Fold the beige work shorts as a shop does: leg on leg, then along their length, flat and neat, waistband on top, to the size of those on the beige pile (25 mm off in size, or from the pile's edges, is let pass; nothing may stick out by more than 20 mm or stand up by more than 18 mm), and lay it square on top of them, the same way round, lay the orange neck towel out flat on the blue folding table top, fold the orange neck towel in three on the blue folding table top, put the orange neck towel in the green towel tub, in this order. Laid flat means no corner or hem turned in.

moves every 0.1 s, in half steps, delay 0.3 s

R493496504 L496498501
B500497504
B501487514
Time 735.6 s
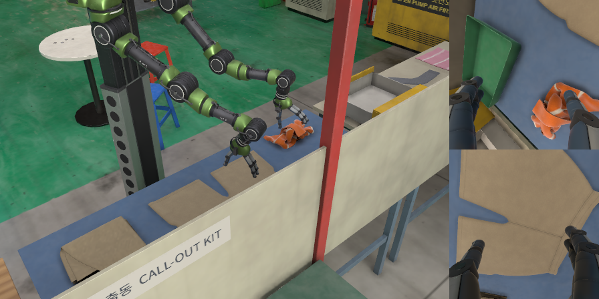C537 R508795612500600500587500450126t500425646i512574647m488574647e451709641 L574793693541588476424548544126t500575645i512426647m488426647e489730742

L498498501 B503475527
B505462540
B506453551
R492498494 B507444560
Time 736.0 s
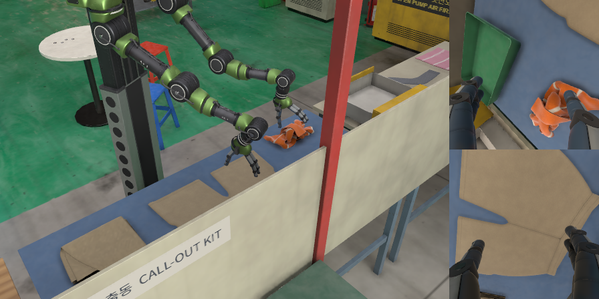C537 R511795614500600500588500453126t500425646i512574647m488574647e452709639 L574793697542588477422548541126t500575645i512426647m488426647e487730742

B509440566
B509438568
B509439567
B508442563
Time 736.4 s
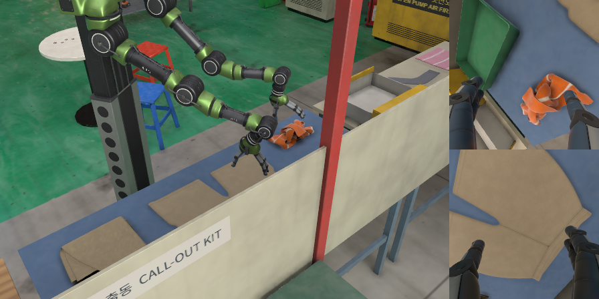C537 R519795613500600500594500466126t500425646i512574647m488574647e457708632 L570793704545588484417548530126t500575645i512426647m488426647e480730738

B508449557
B506458547
B504468535
B502481521
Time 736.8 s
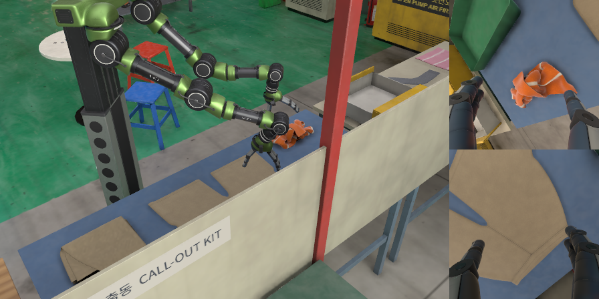C537 R534795616500600500599500487126t500425646i512574647m488574647e470708622 L564793716547588494413548512126t500575645i512426647m488426647e467730730

hold
hold
hold
hold
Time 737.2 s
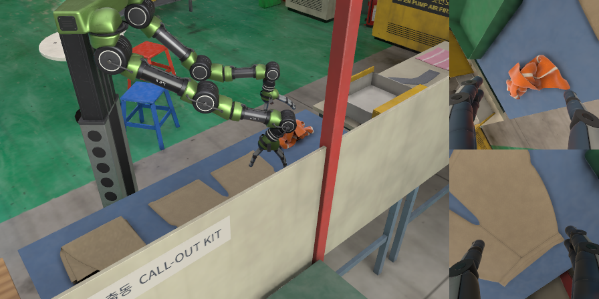C537 R538795618500600500600500494126t500425646i512574647m488574647e474708619 L562793720548588497412548506126t500575645i512426647m488426647e464730727

hold
hold
Rt500506500i500494500m500494500 L495496495502504499500t500494500i500506500m500506500
R496498499499502498500t500512500i500488500m500488500 L493498496502508499500t500488500i500512500m500512500
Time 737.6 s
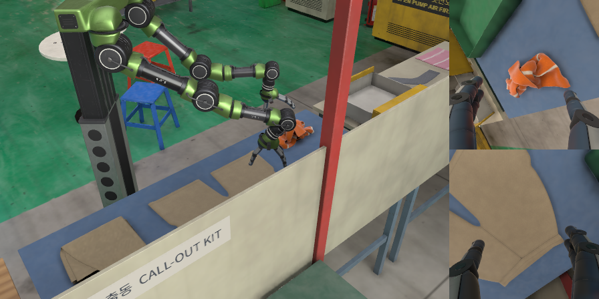C537 R538795620500600500600500494126t500425646i512574647m488574647e474708620 L562793722548588497412548506126t500575645i512426647m488426647e464730727

R498498501500508494500t500511500i500489500m500489500 L489498497502512501500t500488500i500512500m500512500
R500498500500510494500t500511499i500490499m500490499 L488498495504516501500t500489500i500511500m500511500
R501498498500514492500t500511499i500489499m500489499 L486496494505520503500t500489500i500511500m500511500
R503498495500512492500t500511500i500489500m500489500 L485496490507524502500t500489500i500511500m500511500
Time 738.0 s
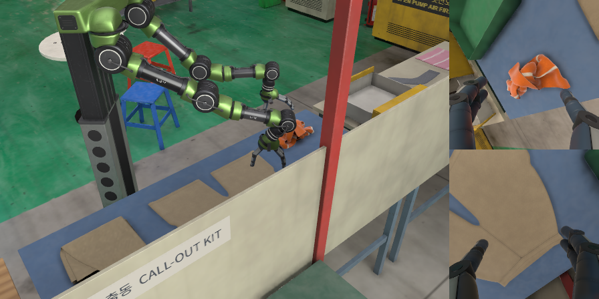C537 R538795619500600500600500493114t500434646i512565647m488565647e474708619 L561793720548588496413548508114t500566646i512435647m488435647e463730727

R502500493502518491500t500512500i500488500m500488500 L484496486507528502500t500489500i500511500m500511500
R506498492503526489500t500513500i500487500m500487500 L483496484509530502500t500489500i500511500m500511500
R506496490505534486500t500512500i500488500m500488500 L481496484509534502500t500489500i500511500m500511500
R506494490504540484500t500512500i500488500m500488500 L479496483511538501500t500489500i500511500m500511500
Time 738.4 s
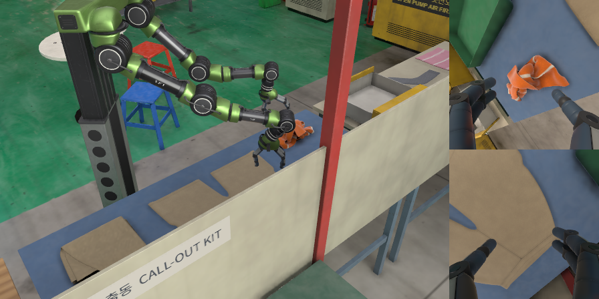C537 R540795618504600500599496486088t500447645i512552647m488552647e472712619 L560792719546589494413546519088t500553646i512448647m488448647e463731726

R507494488506544484500t500504500i500498500m500498500 L477496484511540503500t500489500i500512500m500512500
R509494487506546486500t500510498i500493499m500493499 L474496482511542503500t500496499i500503499m500503499
R511494487507546488500t500503500i500497500m500497500 L476496482511542503500t500485497i500512498m500512498
R511494487508546490500t500504500i500495500m500495500 L476496480511542503500t500497500i500502500m500502500
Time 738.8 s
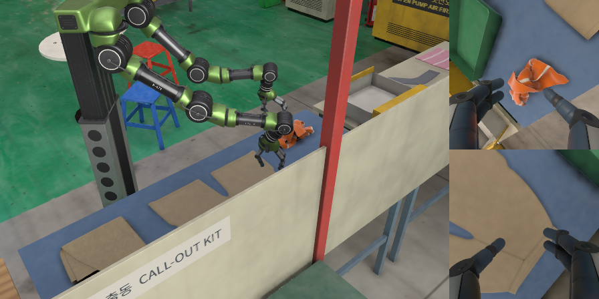C537 R542795617512599500593488465058t500462646i512537647m488537647e466720616 L557792716543590489419544540058t500538646i512463647m488463647e460733725

R511496487509546494500t500506500i500495500m500495500 L478496479511542503500t500485497i500512498m500512498
R513496488509546494500t500520495i500485497m500485497 L476496482511542503500t500503501i500499501m500499501
R513494488509546495500t500504500i500496500m500496500 L476496482511544503500
R513494488509546495500t500494502i500502501m500502501 L476494482511544503500
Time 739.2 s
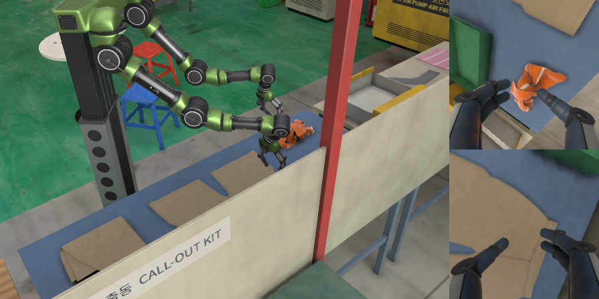C537 R544795614518598500580485442048t500468645i512533646m488533646e462724614 L553792713538591485430539560041t500528645i512471646m488471646e458735723

R513496488510546497500t500489503 L476494482511544503500
R513496488510546497500 L476496482511542503500
R513496486510546499500t500498500 L476496480511542503500
R513496486509546502500 L478496479511542503500
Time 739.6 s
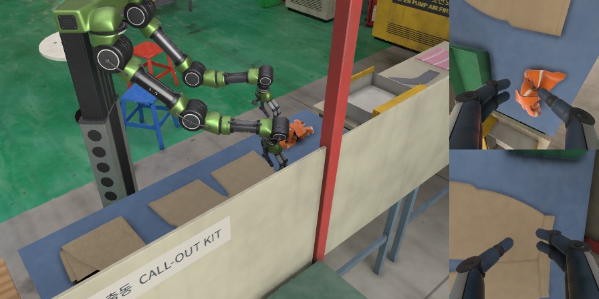C537 R546794613520598500565487425040t500472645i512528646m488528646e461724612 L550791710533593482444534576045t500532645i512469647m488469647e456736722

R513494488509546502500 L478494479511542503500
R515494488509546502500 L476496482511542503500
R515494488509546504500 L476496482511544503500
R515496488507546504500 L476496482511544501500
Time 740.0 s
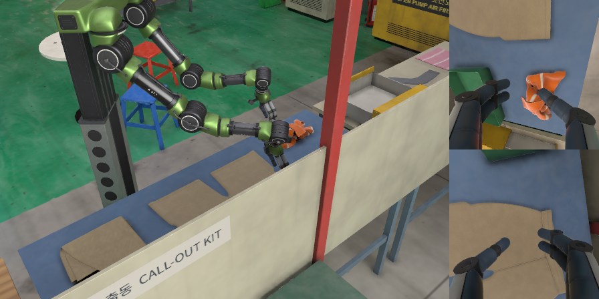C537 R549794610520598500541492409045t500468646i512530647m488530647e461725609 L546791706526595481466528590046t500532645i512469647m488469647e453738720

R513496488507546504500 L478496481511544501500
R514496490508548506500 L476496480511542503500
R513494488508548506500 L476496482511542503500
R515494488506546507500 L476496480511542503500
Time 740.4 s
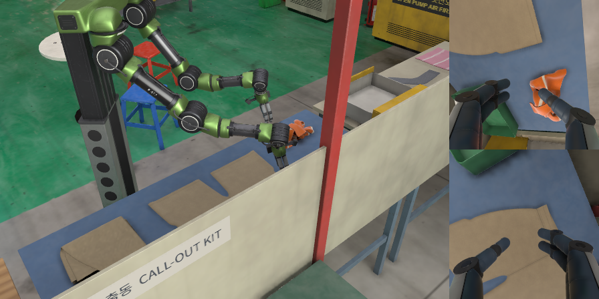C537 R552794608517599500517497402045t500468646i512530647m488530647e461724608 L543790703520596481488522597046t500532645i512469647m488469647e450740718

R515494488506546507500 L478496479511542503500
R515494488504546507500 L478496479511542503500
R515494488505548509500 L476496482511542503500
R513496488505548509500 L476496482511544501500
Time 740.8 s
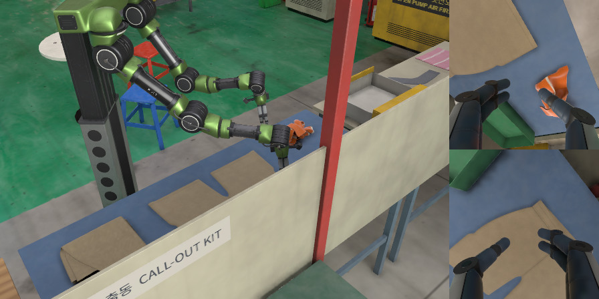C537 R555793606513599499492501400045t500468646i512530647m488530647e462723607 L539790700514598483510515598046t500532645i512469647m488469647e447741717

R514494490505546509500 L476496482511544501500
R514494490503546510500 L476496480511544503500
R516494489503546510500 L476496480511542503500
R515496488501548510500 L478496479511542503500
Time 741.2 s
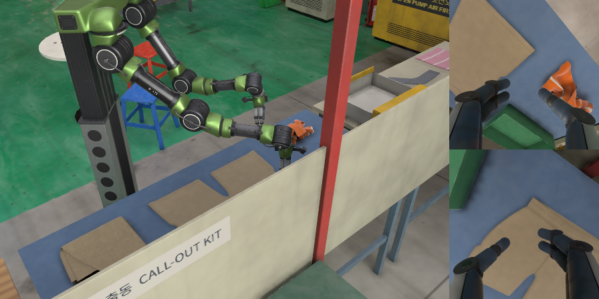C537 R558793604507600499466502406045t500468646i512530647m488530647e464721606 L536790696509599487533510594046t500532645i512469647m488469647e443743716

R515494488500546508500 L478496481511542501500
R514494490500546508500 L478496481511542501500
R512494491500542508500 L477498484509538502500
R512494491498540509500 L479496483509536502500
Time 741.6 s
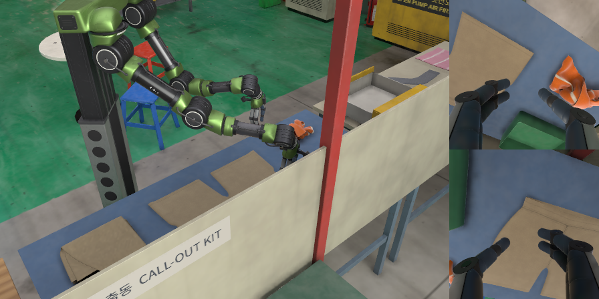C537 R560792602501600499443500418045t500468646i512530647m488530647e467717605 L532789693505600491554505584046t500532645i512469647m488469647e440744715

R510496491498536509500 L481496484509532502500
R509496494498532507500 L484496486507530502500
R505494495498528507500 L485498490507526502500
R503494497499524504500 L487498491505522503500
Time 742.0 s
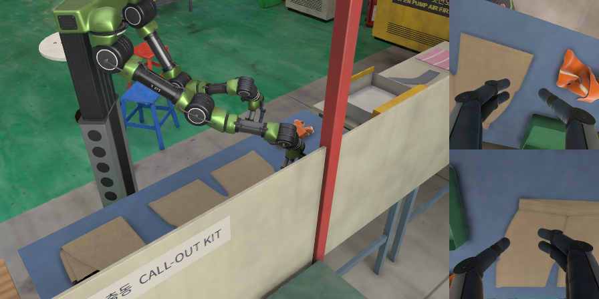C537 R563792600496600500428497431045t500468646i512530647m488530647e469714605 L530789691502600495569502573046t500532645i512469647m488469647e438745715

R501494498499520504500 L490498492504518501500
R501494498499516502500 L490496494504514501500
hold
R496496501 L496498499
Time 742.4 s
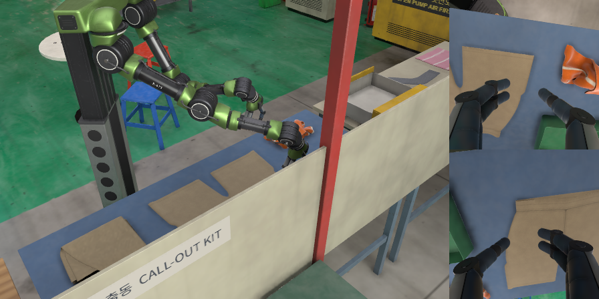C537 R564792599493600500418494443045t500468646i512530647m488530647e472709605 L528789689500600499578500562046t500532645i512469647m488469647e436746715

L496500501500502500500
hold
hold
L499498502
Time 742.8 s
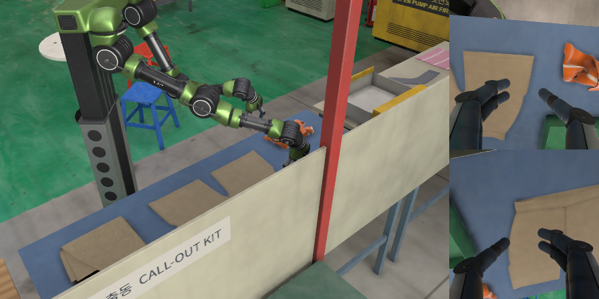C537 R565792599492600500415493448045t500468646i512530647m488530647e474706605 L527789688500600501581500558046t500532645i512469647m488469647e435746714

hold
hold
L497498503
L497496505
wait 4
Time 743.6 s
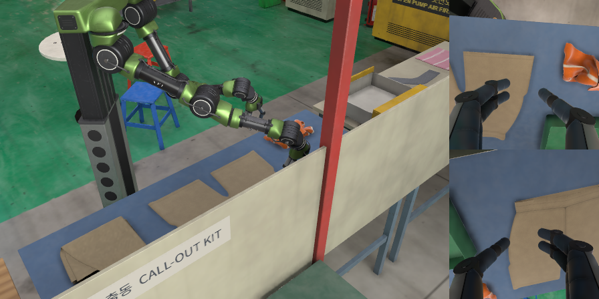C537 R565792599492600500415493448045t500468646i512530647m488530647e474706605 L527788688500600501581500558046t500532645i512469647m488469647e435746715

R492502502e508496500 L498506501
R492512502e506504500 L498516501e504516499
R492528502e506522500 L498532501e504530499
R494544502e512520499 L497546503e504544499
R495558504e520514497 L497560503e502552499
